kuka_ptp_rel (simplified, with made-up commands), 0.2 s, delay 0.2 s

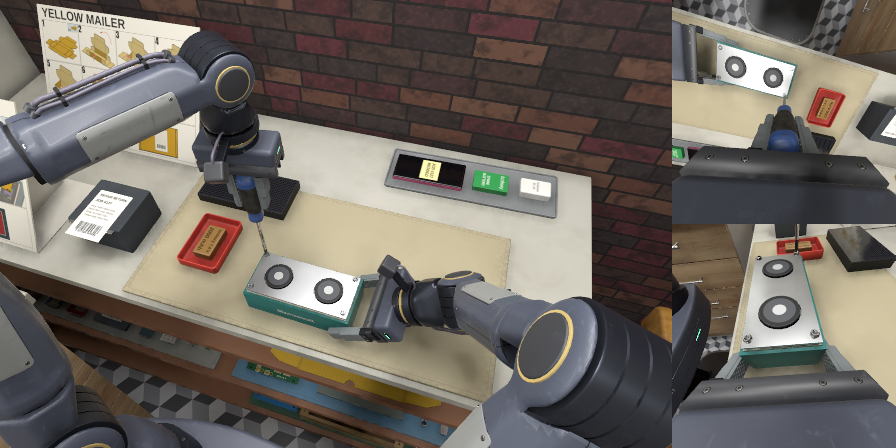R joints 3 33 2 113 48 48 49, 412 -36 826, -3 81 -58, 100 4 0, 90. L joints -18 20 11 81 -21 90 42, 441 123 1024, 0 0 -100, -22 98 0, 29. Torso joints 385. Base. Camera 69 -184 1542, 56 25 -79, 37 -93 -4

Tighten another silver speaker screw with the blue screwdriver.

R: GRIP(79.8)
L: PTP_REL {A1 -2.39, A2 -0.12, A3 -3.51, A4 0.06, A5 1.09, A6 -0.35, A7 21.30}
L: GRIP(0.0)
